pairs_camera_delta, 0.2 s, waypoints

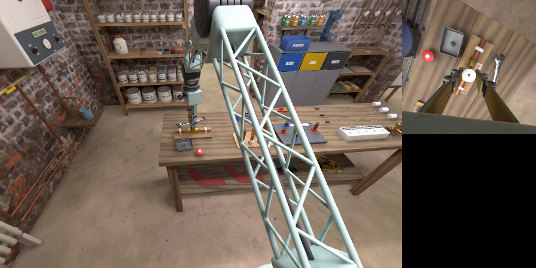R -55 -81 1108, 0 74 68, -40 -62 67, 40. Camera 815, 0 -73 -68

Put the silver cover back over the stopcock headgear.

position x=+0 y=+10 z=+9 rotation rx=+0.2 ry=+0.0 rz=+0.0 grip=-10
